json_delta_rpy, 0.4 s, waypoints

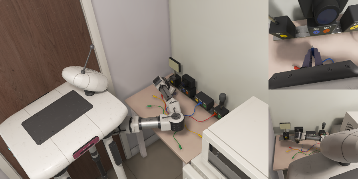R 798 35 56, 56 -5 -82, -5 -100 3, 10. Base. Camera -215 -918 1378, 43 61 -67, 73 -67 -14

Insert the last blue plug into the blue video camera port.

{"arm": {"position": {"x": 9.0, "y": -8.7, "z": -2.1}, "rotation": {"roll": 0.7, "pitch": 0.1, "yaw": -5.5}, "grip": 0.00}}
